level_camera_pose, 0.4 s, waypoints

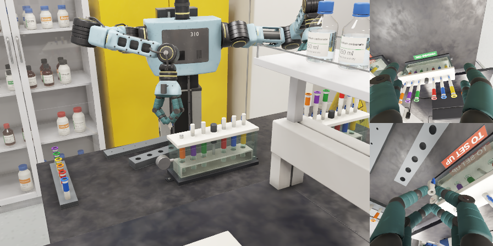R -68 447 1130, -4 97 -25, 96 -4 -28, 6, tips 19 -11 129, 19 11 130, -19 5 128, -19 -5 128. L 491 322 1381, 5 97 -26, 98 0 18, 112, tips 19 66 131, 19 -66 131, -19 -66 131, -19 66 131. Base. Camera 615, -1 38 93, 100 3 0
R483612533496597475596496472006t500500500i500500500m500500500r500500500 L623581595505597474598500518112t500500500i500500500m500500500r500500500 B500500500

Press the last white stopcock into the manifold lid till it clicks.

R490607521511597476596496528000t500523487i500464474m500471479r500529479
